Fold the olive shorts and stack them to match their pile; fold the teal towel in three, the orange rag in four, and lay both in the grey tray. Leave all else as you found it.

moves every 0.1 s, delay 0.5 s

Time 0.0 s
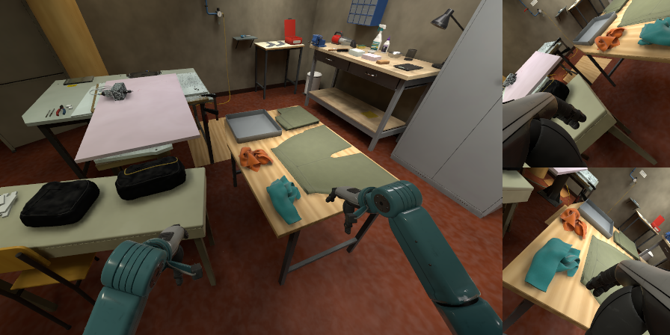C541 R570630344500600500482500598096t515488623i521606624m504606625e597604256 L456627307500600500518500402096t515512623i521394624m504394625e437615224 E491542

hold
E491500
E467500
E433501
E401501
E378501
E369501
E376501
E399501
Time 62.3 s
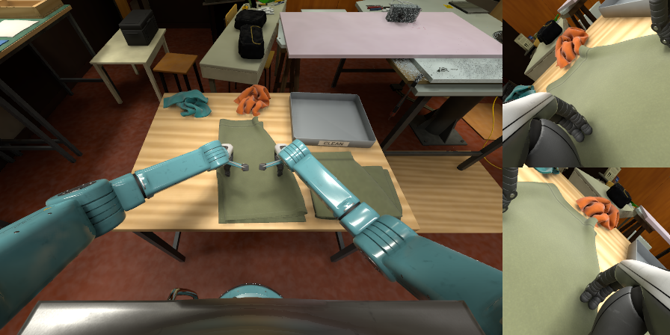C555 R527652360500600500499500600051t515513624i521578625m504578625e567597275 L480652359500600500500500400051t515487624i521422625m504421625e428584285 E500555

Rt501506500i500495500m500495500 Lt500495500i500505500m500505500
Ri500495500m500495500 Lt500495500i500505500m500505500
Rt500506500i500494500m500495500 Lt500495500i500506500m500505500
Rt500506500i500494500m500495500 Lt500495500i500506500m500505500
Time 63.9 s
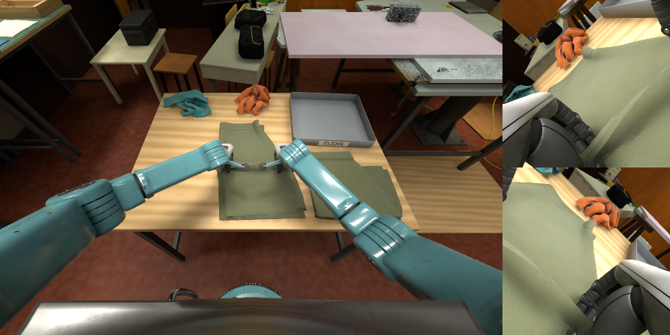C555 R527652360500600500499500600015t515527625i521556626m504557625e567597275 L480652359500600500500500400014t515472625i521443627m504443625e428584286 E500555

Rt501511498i499495498m500498499 L499504499t501489497i499506498m500503498
Rt502524494i498487495m500495497 Lt502476493i499514495m501507496
Rt504535487i497480490m501491494 Lt504465486i498521491m501510494
Rt505538484i497478488m501489493 Lt504464484i498521489m501511493
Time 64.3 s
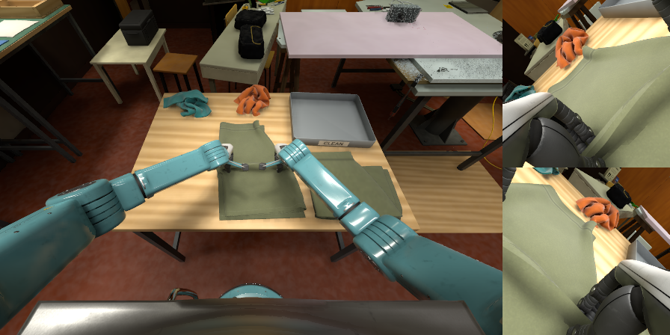C555 R526652360500600500499500600010t515527625i522550626m504552626e567597275 L480652359500600500500500400011t515471625i521444626m504447626e428584286 E500555

Rm501489494 Lt504465484m501512494
Li497519490
R501501500i497477488 L499501500i497519490m501512494
R501495500500500500500 L499495500t504465484i497520490
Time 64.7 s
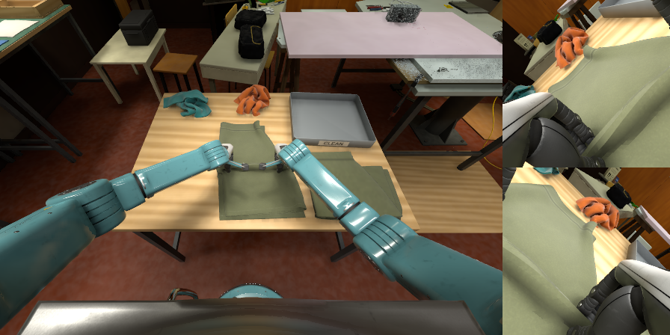C555 R526652360500600500499500600006t514529625i522548625m504551625e567597275 L480652359500600500500500400006t515469625i521447625m504448625e428584286 E500555

R500487500501500500500 L499487500501500500500e492494503
R500478500t504536484m498488493 L499479499m500513493
R501473499502500500500 L499474499502499500500
R501472500 L500472500i497521489
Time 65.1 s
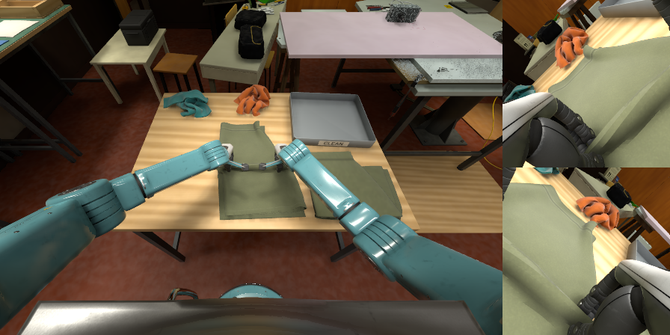C555 R527652360500600500500500600005t515530624i521549625m507551625e567597275 L480651359500600500500500400003t516467624i521449625m505448625e428584286 E500555

R500473500501500500500m499487493e509495505 L500473500501500500500
R500473500501500500500e512492509 L499473500501500500500
R500474500501500500500e512492508 L500474500501500500500
R500477500501500500500e507494506 L500477500501500500500
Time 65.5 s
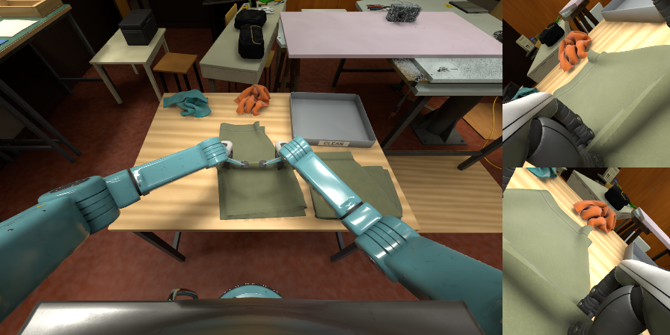C555 R527645359500600501500499600005t515531624i521549625m506551626e569597274 L479645358500600501500501400002t515466624i522448625m504448626e424582286 E500555

R500481500501500500500 L500482500501500500500
R500486500 L500485500
R500490500 L500490500
hold
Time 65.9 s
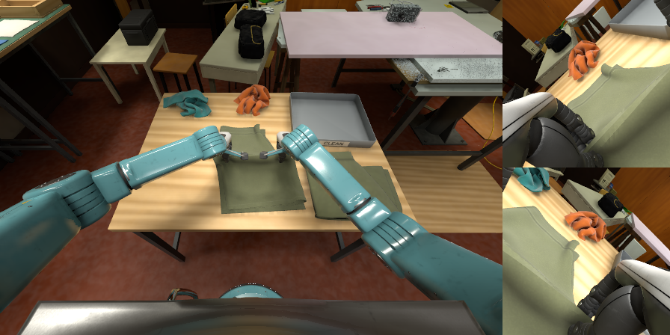C555 R527634359500600504500496600005t515530624i521549625m509551626e573595277 L479633358500600504501504400002t515466624i522449625m504448626e421578288 E500555

hold
hold
L500500500
R500499500 L500499500
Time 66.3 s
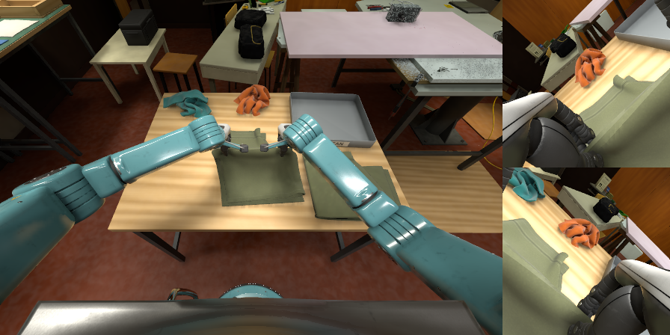C555 R527626359500600505500495600005t515531624i521549625m509551626e574594278 L480626358500600505501505400002t515466624i522449625m504448626e419577289 E500555

R500492500501499500500 L500492500501500500500
R500483500502499500500 L500483500502500500500
R500474500502500500500 L500474501503500500500
R500469500503500500500 L500468501503500500500e495487506
R500466501503500500500 L500466502503500500500
R501467502503500500500 L500467502502500500500
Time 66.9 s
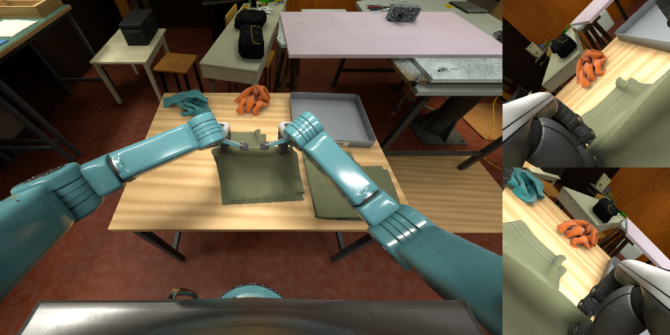C555 R527625359500600505500495600005t515531624i521549625m509551626e574593278 L479625358500600505501505400002t515466624i522449625m504448626e419576289 E500555

R500469503503500500500 L500469502502500500500
R500469504503500500500 L500469503503500500500
R500471504503500500500 L499471503503500500500
R500472504503500500500 L500472504503500500500
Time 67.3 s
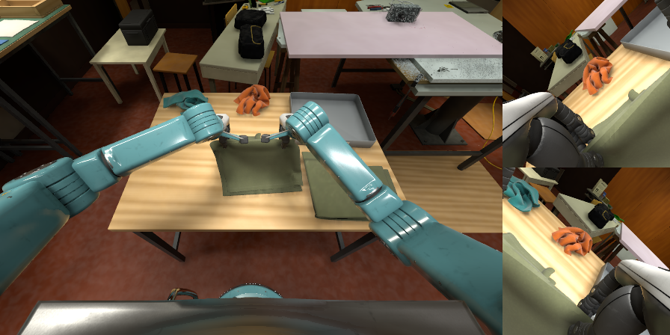C555 R527614360500600509499491600005t515531624i521549625m509551626e575591281 L479614359500600509501509400002t515466624i522449625m504448626e417572291 E500555

R500474504503500500500i497476487 L500475505503500501500m501514493
R500475505503500500500e501489511 L500475506504500500500t504466484e499487506
R500477507503500500500 L500477507504500500500
R501478510504500500500 L500477510504500500500
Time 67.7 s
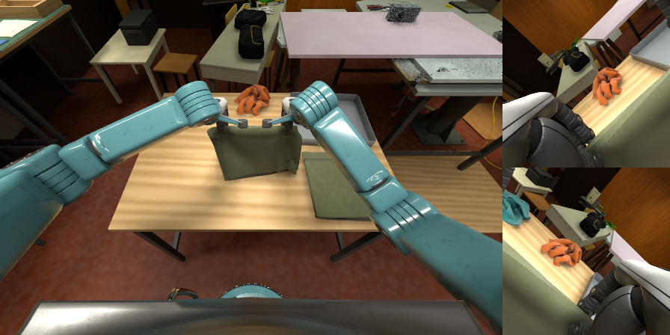C555 R527601361500599513499487599005t515531624i521549625m509551626e574588285 L480601360500599513501513401002t515466624i522449625m504448626e417568293 E500555

R500478514505500500500 L500478514504500500500
R500479518505500500500e502484512 L500479518505500500500t504465484
R501481522505500500500e505479514 L500481522505500500500
R502482525505500500500e502480513 L501482525505500500500
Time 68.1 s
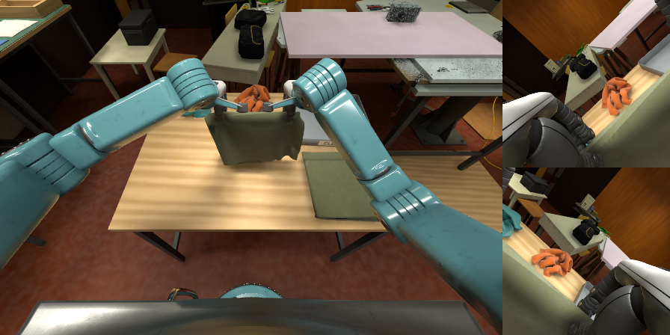C555 R527590363500598518500482598005t515531624i521549625m509551626e574583289 L479590362500598518501518402002t515466624i522449625m504448626e416563295 E500555

R501483528505499500500 L501482528505500500500i497522489
R500483529505499500500 L500483529505500500500
R500485528504500500500 L499486528504500500500
R501488525504500500500 L500489525504500500500
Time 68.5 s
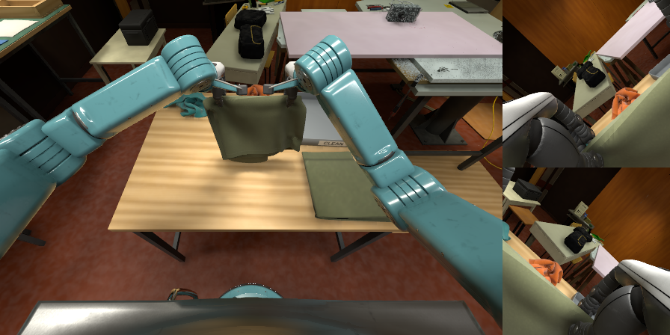C555 R527581370500597524500476597005t515531624i521549625m509552626e574577294 L479581369500597524501524403002t516466624i522449625m504448626e419559298 E500555

R501492520 L500491521504500500500
R501494515503500500500 L500494515
R500497508 L499497508
hold
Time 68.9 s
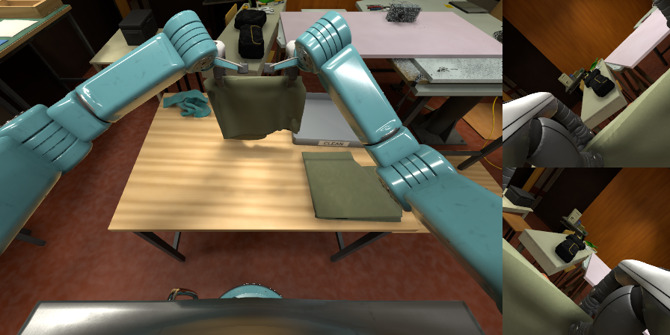C555 R527574382500595530499470595004t515531624i521549625m509552626e571570299 L479574381499595530501530405002t515466624i521448625m504449626e424554301 E500555

R500500500
hold
hold
hold
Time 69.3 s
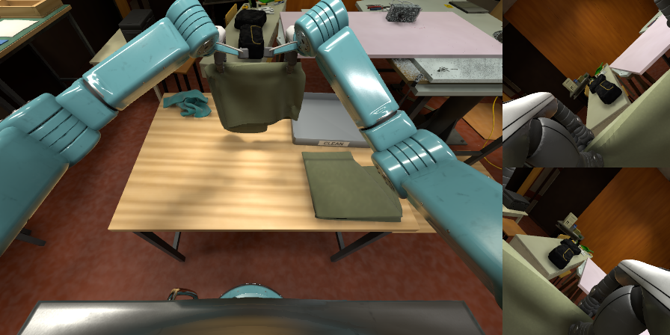C555 R527571390500594534500466594004t515531624i521549625m509552626e569566301 L479571389499594533500533406002t515466624i521448625m504449626e427552302 E500555

hold
L500499500 B499496500
B498487500
B497475500
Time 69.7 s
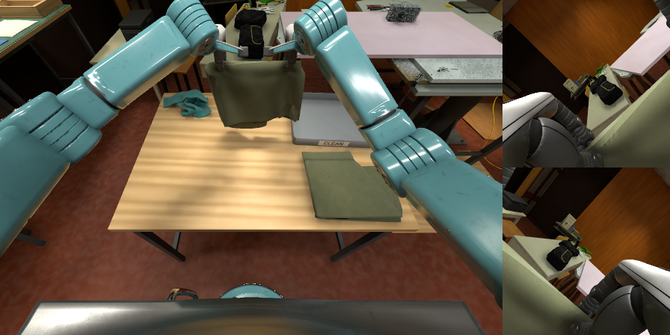C555 R527571390500594534500466594004t515531624i521549625m509552626e569566301 L479571389499594534500534406002t515466624i521448625m504449626e427552302 E500555

B496464500
B495455500
B494448500
B494442500
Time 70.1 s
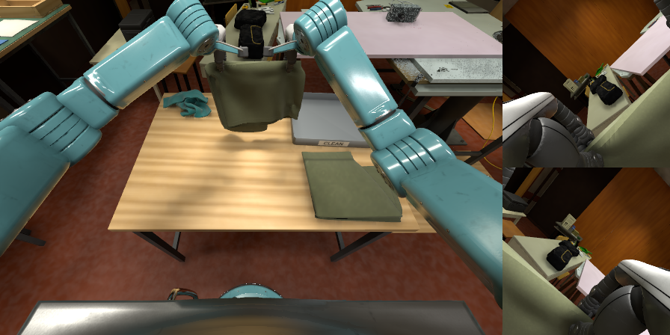C555 R527571390500594534499466594004t515531624i521549625m509552626e571566300 L479571389500594534501534406002t515466624i521448625m504449626e429552302 E500555

B493437500
B492435500
B492434500
B493435500
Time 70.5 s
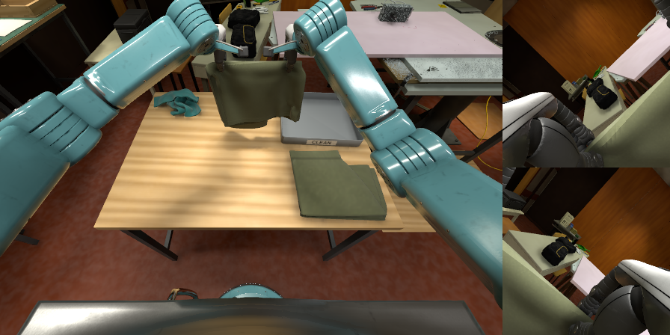C555 R527571390500594534500466594004t515531624i521549625m509552626e572566300 L479571389500594534500534406002t515466624i521448625m504449626e430552302 E500555

B493438500
B493443500
B494449500
B495456500
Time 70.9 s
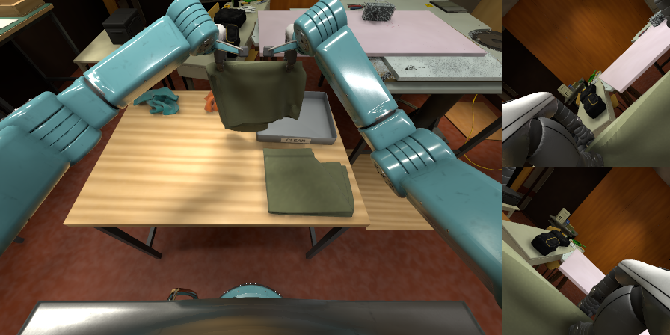C555 R527571390500594534500466594004t515531624i521549625m509552626e569566301 L479571389499594534500534406002t515466624i521448625m504449626e427552302 E500555

B496465500
B497476500
B499486500
hold
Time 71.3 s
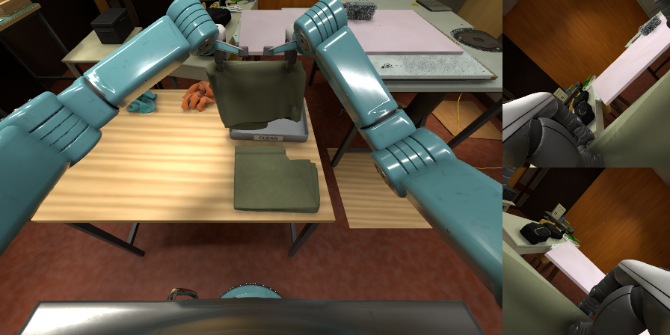C555 R526571390500594534500466594004t515531624i521549625m509552626e571566300 L479571389499594534500534406002t515466624i521448625m504449626e429552302 E500555

hold
hold
hold
hold
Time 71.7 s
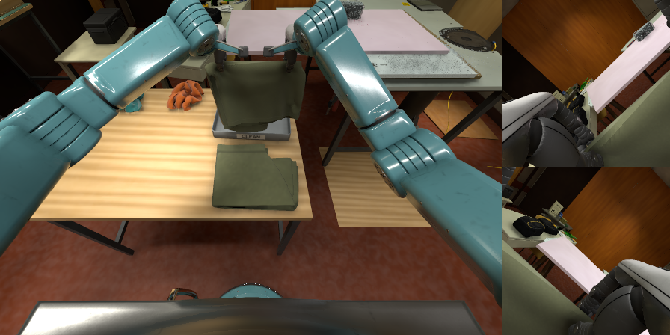C555 R526571390500594534500466594004t515531624i521549625m509552626e569566301 L479571389499594534500534406002t515466624i521448625m504449626e427552302 E500555

hold
hold
hold
hold
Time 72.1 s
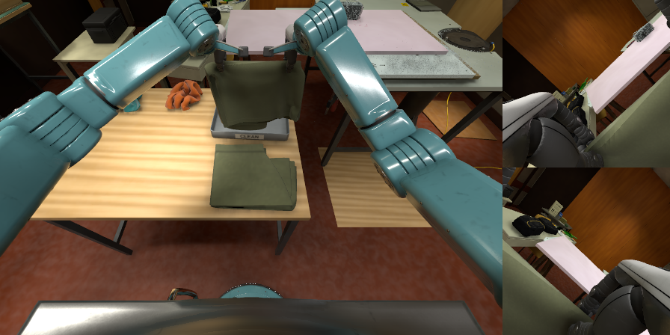C555 R527571390500594534500466594004t515531624i521549625m509552626e569566301 L479571389499594534500534406002t515466624i521448625m504449626e427552302 E500555

hold
hold
hold
hold
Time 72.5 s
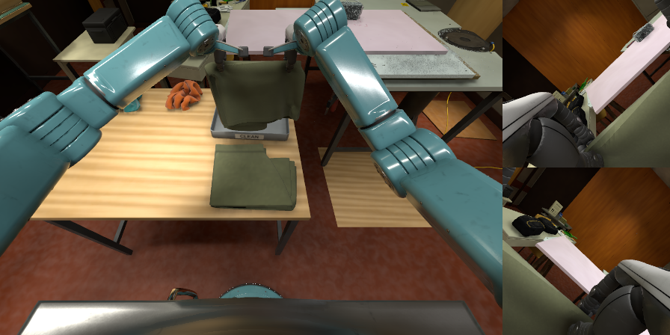C555 R526571390500594534500466594004t515531624i521549625m509552626e569566301 L479571389499594534500534406002t515466624i521448625m504449626e427552302 E500555

hold
hold
hold
hold
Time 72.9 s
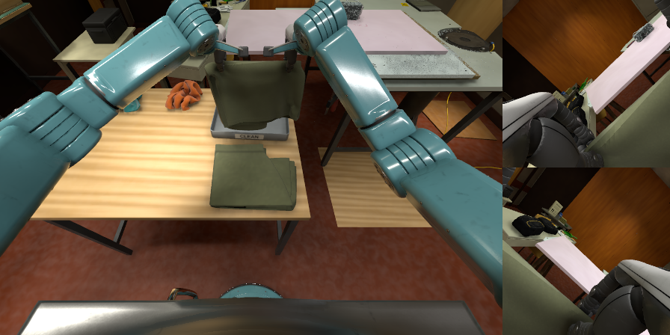C555 R526571390500594534500466594004t515531624i521549625m509552626e569566301 L479571389499594534500534406002t515466624i521448625m504449626e427552302 E500555

hold
hold
hold
hold
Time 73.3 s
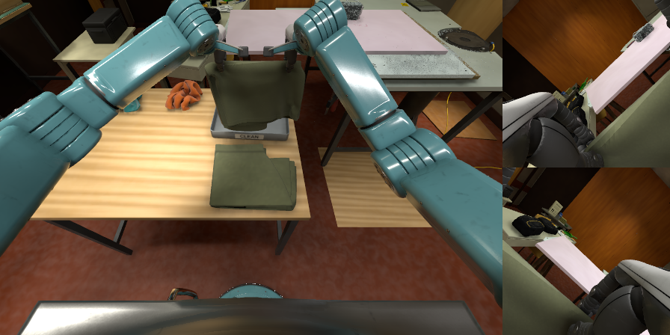C555 R527571390500594534500466594004t515531624i521549625m509552626e569566301 L479571389499594534500534406002t515466624i521448625m504449626e427552302 E500555

hold
hold
hold
hold
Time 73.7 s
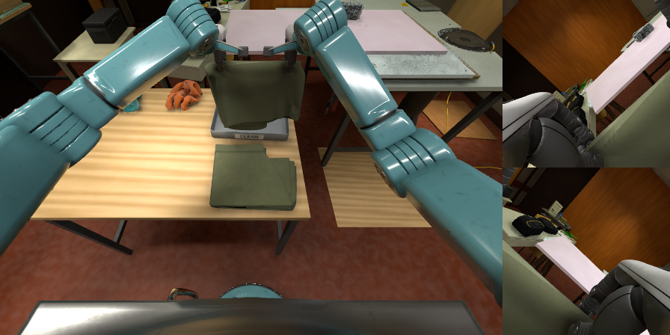C555 R527571390500594534500466594004t515531624i521549625m509552626e569566301 L479571389499594534500534406002t515466624i521448625m504449626e427552302 E500555

hold
hold
hold
R499500507501500500500 L499500507501500500500
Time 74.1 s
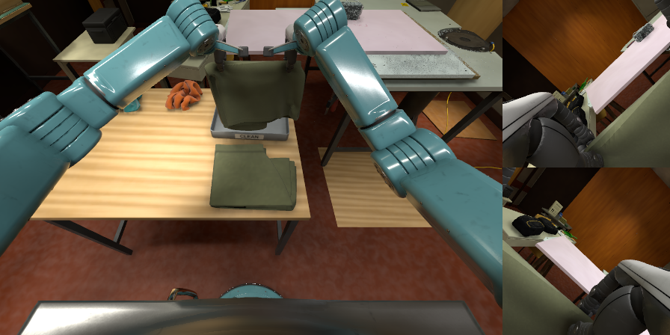C555 R527571390500594534500466594004t515531624i521549625m509552626e569566301 L479571389499594534500534406002t515466624i521448625m504449626e427552302 E500555

R499500515502500500500 L499500515503500500500
R498501522504500500500 L498501522504500500500
R498503526505500500500 L498503525505500500500
R498504525506500500500 L498504525506500500500
R499504522506499500500 L498505522506500500500
R499505517506499500500 L498506518506500499500
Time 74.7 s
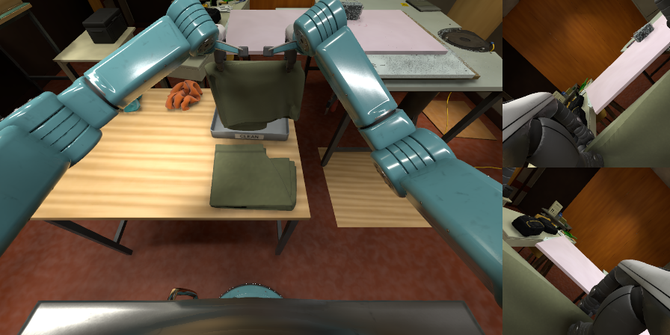C555 R526571393500594535500465594004t515531624i521549625m509552626e568565301 L479571393499594535500535406002t515466624i521448625m504449626e428552302 E500555

R500507513506500500500 L499507513506500499500
R499511508505500500500 L499511508505500500500
R500515505504500500500 L500515504503500500500
R500520503503500500500 L500520503503500500500
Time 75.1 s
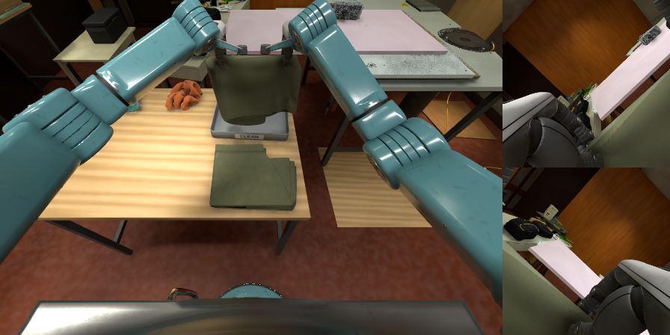C555 R525573403500591541500459591004t515531624i521549625m509552626e563562303 L478572402499591541500541409002t515466624i521448625m504449626e434551303 E500555

R500523502 L500524502
R500524500502500500500 L500524500502500500500
R500520497 L500520497502500500500
R501516491502500500500 L500516491
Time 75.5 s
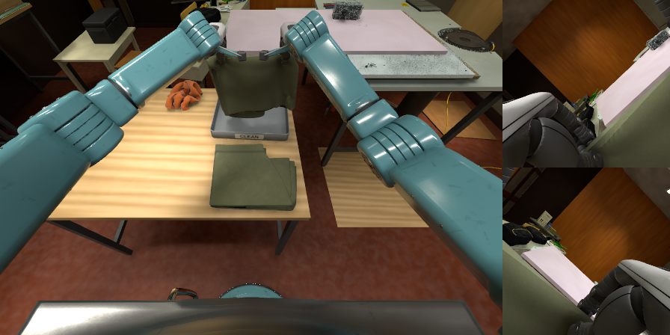C555 R525576408500588547499453588004t514531624i521549625m509552626e561563302 L478576407500588547501547412002t515465624i521448625m504448626e436554303 E500555

R500513485 L499513485501500500500e485512494
R500512479 L499511480e481513493
R500511476501500500500 L499511477501500500500e480515491
R501510476 L500511476e482515490
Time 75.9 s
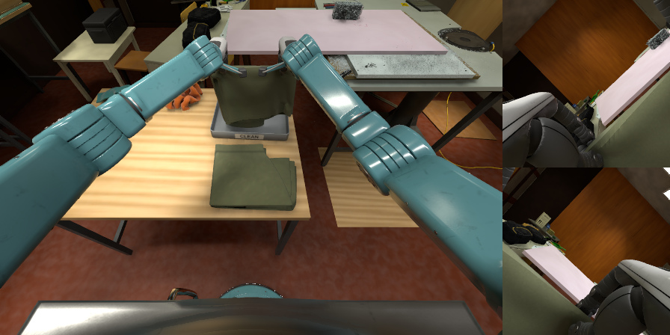C555 R525586409500587550500450587004t514531624i521549625m509552627e561568300 L478586408500587549501549413002t515465624i521448625m504448626e437559301 E500555

R500510478501500500500 L500510477501500500500e484513490
R500509479501499500500 L499509478501500500500
R500509479501499500500e512514487 L499509479501500500500
R500509479501500500500e511513487 L500508479501500500500
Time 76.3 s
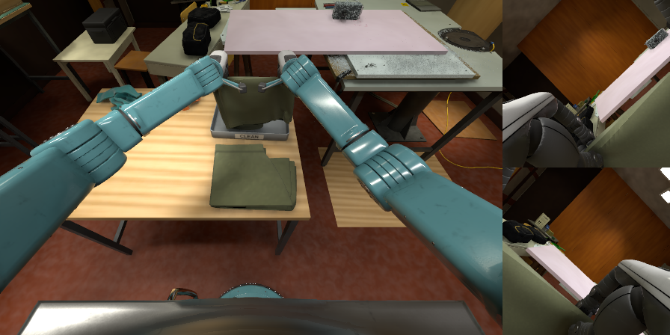C555 R525591402500586551500449586004t514531624i521549625m509552627e566577295 L478591401500586551500551414002t515465624i521448625m504448626e430565298 E500555

R500508478502500500500e510513486 L500508478502500500500
R500507478 L499507478
R500506478501500500500 L499506478501500500500
R500506478502500500500 L500506479502500500500
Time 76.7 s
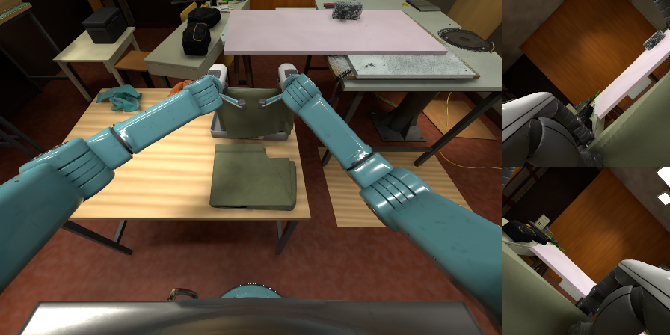C555 R525595392500585552499448585004t514531624i521549625m509552627e570584289 L478595391500585552500552415002t515465624i521448625m504448626e424570294 E500555

R500506478502500500500 L500506478502500500500
R500505478502500500500 L499505477502500500500
R500505478502500499500 L500504478502500500500
R499505479502500499500 L499504480502500500500e492506492
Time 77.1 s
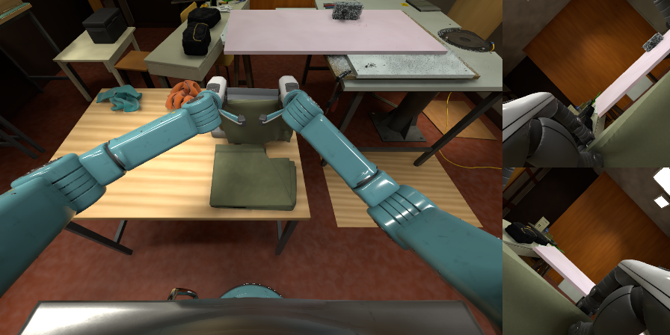C555 R525599383499584554500446584004t514531624i521549625m509552627e574589283 L478599382500584554500554416002t515465624i521448625m504448626e419575290 E500555

R500503482502500500500 L500504482502500500500e493504493
R500502486 L500502486
R500501490501500500500 L500501490
L500501495
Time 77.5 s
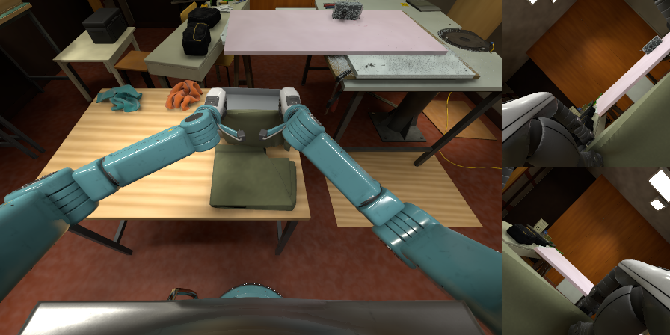C555 R525601374499582557500443582004t514531624i521549625m509552627e577595276 L478601373500582557500557418002t515465624i521448625m504448626e416580285 E500555

R500500498 L500500498
hold
hold
R500499500
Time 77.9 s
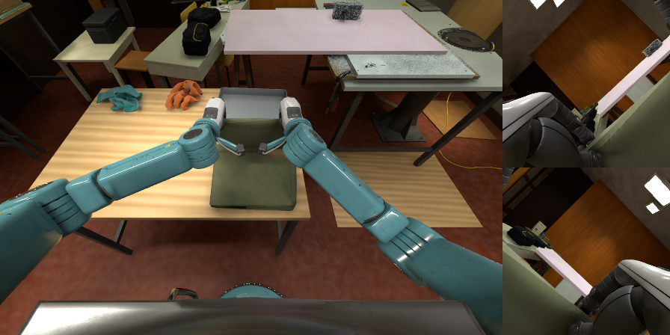C555 R525602367500581558500442581004t514531624i521549625m509552627e579597272 L478602366500581558500558419002t515465624i521448625m504448626e413581282 E500555

hold
hold
hold
hold
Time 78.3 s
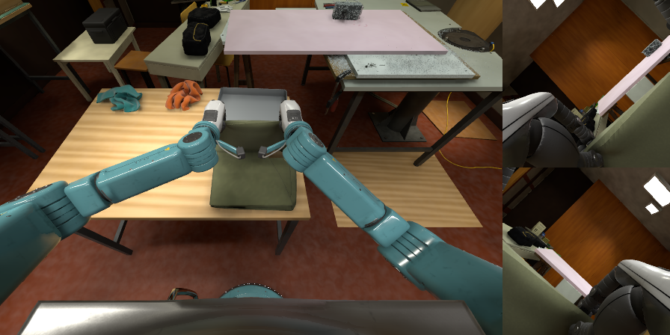C555 R525603366500581559500441581004t514531624i521549625m509552627e579598271 L478603365500581558500558419002t515465624i521448625m504448626e413581282 E500555

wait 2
R500502495501500500500 L500502495501500500500
R500504490 L500504490502500500500
R500507484502500500500e507505488 L499507484502500500500
R500508481 L499509481502499500500
R500511479502499500500 L499510480502499500500
R500511480503499500500 L500511480503500500500
R500511480503500500500 L500512480
